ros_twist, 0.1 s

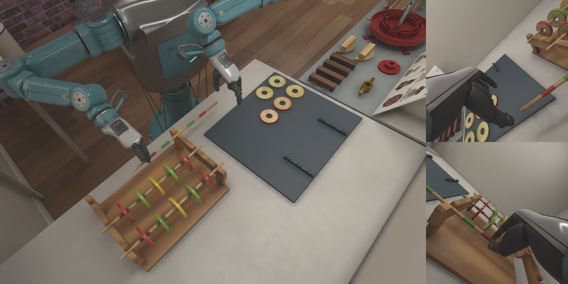R 534 -372 107, 34 4 -94, 93 11 34, 0, tips 15 36 124, 17 54 125, 6 45 66. L 525 -55 139, 0 0 -100, -99 -16 0, 52, tips 15 -1 125, 15 -93 125, 7 -43 74. Base. Camera 979 -421 742, -47 30 -83, 62 78 -7

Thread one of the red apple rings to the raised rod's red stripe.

right_twist: {linear: {x: 0.028, y: -0.194, z: -0.001}, angular: {x: -0.12, y: 0.60, z: -0.03}}
right_gripper: {position: 0.000}
right_thumb: {thumb_x: 0.000, thumb_y: 0.000, thumb_z: 0.000}
right_index: {index_x: 0.000, index_y: 0.000, index_z: 0.000}
right_middle: {middle_x: 0.000, middle_y: 0.000, middle_z: 0.000}
left_twist: {linear: {x: 0.112, y: 0.160, z: -0.102}, angular: {x: 0.01, y: -0.05, z: 0.20}}
left_gripper: {position: 0.052}
left_thumb: {thumb_x: 0.000, thumb_y: 0.000, thumb_z: 0.000}
left_index: {index_x: 0.000, index_y: 0.000, index_z: 0.000}
left_middle: {middle_x: 0.000, middle_y: 0.000, middle_z: 0.000}
cmd_vel: {linear: {x: 0.000, y: 0.000}, angular: {z: 0.00}}
